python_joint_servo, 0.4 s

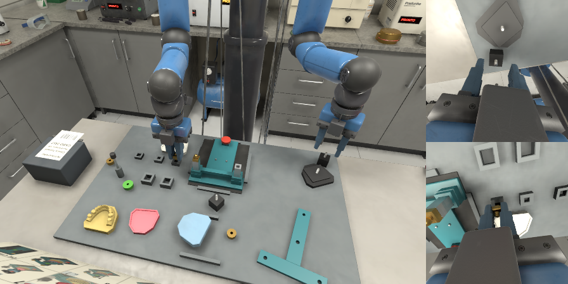R joints -14 3 98 0 -101 15, 445 -122 931, 0 0 -100, -1 -100 0, 15. L joints 17 -10 117 0 -107 -39, 354 298 957, -1 0 -100, -39 -92 0, 46. Torso joints 825. Base. Camera 908 93 1445, -71 -16 -68, -21 98 -1
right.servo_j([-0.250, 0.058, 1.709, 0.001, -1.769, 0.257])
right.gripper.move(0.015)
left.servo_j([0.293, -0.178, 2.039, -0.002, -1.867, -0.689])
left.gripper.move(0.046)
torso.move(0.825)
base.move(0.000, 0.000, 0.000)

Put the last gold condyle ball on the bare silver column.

right.servo_j([-0.362, 0.098, 1.739, 0.001, -1.839, 0.368])
right.gripper.move(0.000)
left.servo_j([0.293, -0.178, 2.039, -0.002, -1.867, -0.690])
